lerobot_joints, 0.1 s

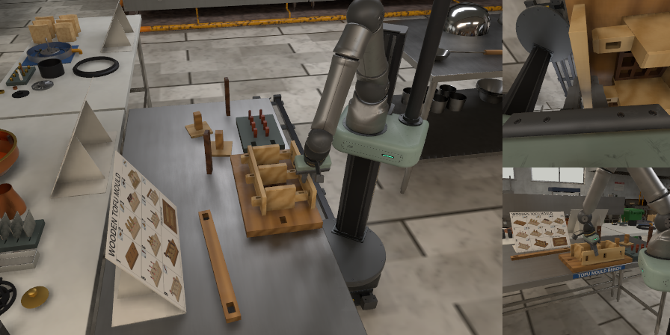R joints 4 31 -5 127 -18 39 -29, 373 -104 93, -28 -20 -94, 59 -81 0, 14. Torso joints 583. Base. Camera 1421 211 969, -71 -36 -61, -45 90 -1
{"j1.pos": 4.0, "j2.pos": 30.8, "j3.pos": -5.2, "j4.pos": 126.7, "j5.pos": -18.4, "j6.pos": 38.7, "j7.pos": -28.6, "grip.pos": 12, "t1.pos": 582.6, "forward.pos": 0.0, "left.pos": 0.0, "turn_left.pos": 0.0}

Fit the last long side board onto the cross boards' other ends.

{"j1.pos": 4.0, "j2.pos": 31.2, "j3.pos": -5.3, "j4.pos": 126.3, "j5.pos": -18.5, "j6.pos": 38.8, "j7.pos": -28.7, "grip.pos": 0, "t1.pos": 582.7, "forward.pos": -0.1, "left.pos": -0.1, "turn_left.pos": 0.0}
